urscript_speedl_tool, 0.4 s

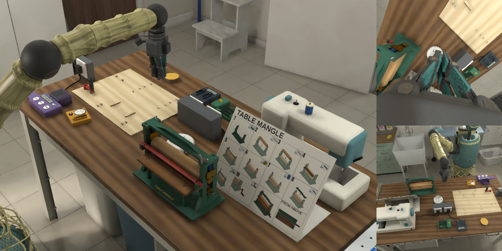R -123 884 1638, 0 100 0, 45 0 89, 4. Base. Camera 1204, -1 57 82, 100 1 0

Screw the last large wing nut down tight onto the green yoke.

speedl(in_tool([0.002, 0.001, 0.001, 0.00, -0.01, 0.01]), a=5)
rq_move(255)
set_base([-0.101, 0.004, -0.219])
